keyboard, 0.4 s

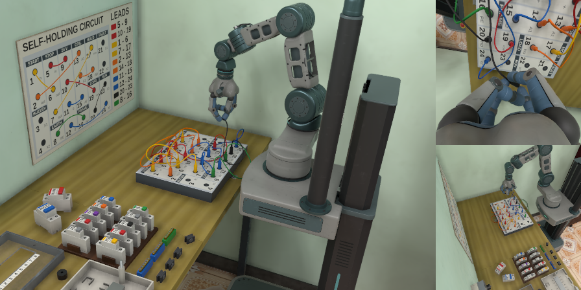R 63 760 1652, 0 100 0, -55 0 83, 0, tips 0 28 121, 10 0 157, 0 41 158, -10 0 157. Base. Camera 870, 3 47 88, 100 -6 0

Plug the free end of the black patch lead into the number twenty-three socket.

> d5 s10 k7 l5
